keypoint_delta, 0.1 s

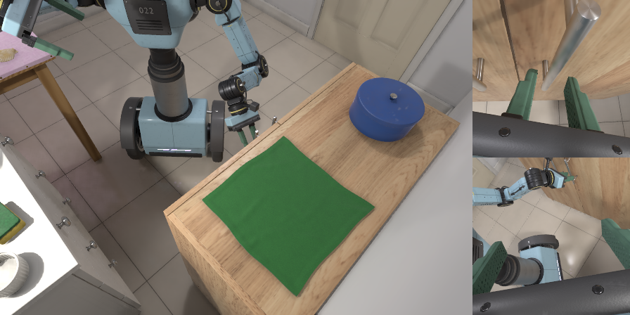R -368 432 627, 76 64 14, -1 22 -97, 110. L 94 849 626, 38 71 -60, -84 -1 -54, 33. Camera 1512, 4 83 56, 100 -4 0

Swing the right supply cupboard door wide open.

R500500500 L511509482506501504497501500
